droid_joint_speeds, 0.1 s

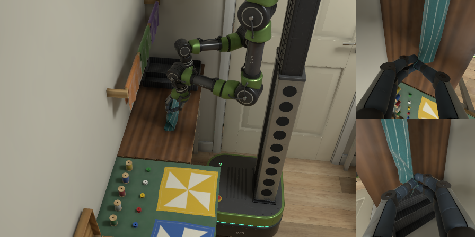R joints -23 -6 100 6 -107 23, 427 -90 123, 43 0 -90, 90 1 43, 0, tips 0 -5 147, 12 6 147, -12 5 148. L joints -18 -8 102 5 -108 20, 427 116 123, 43 0 -90, -90 -1 -43, 0, tips 0 4 146, 12 -5 147, -12 -5 148. Torso joints 784. Base. Camera 181 1669 1506, 10 -73 -68, -99 -13 0

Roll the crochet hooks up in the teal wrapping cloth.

[0.07, 0.24, -0.34, 0.00, -0.01, -0.10, 1.00, 0.000, 0.000, 0.000, 0.000, 0.000, 0.000, 0.000, 0.000, 0.000, 0.07, 0.19, -0.29, 0.00, 0.07, -0.08, 1.00, 0.000, 0.000, 0.000, 0.000, 0.000, 0.000, 0.000, 0.000, 0.000, 0.000, 0.000, 0.000, 0.00]
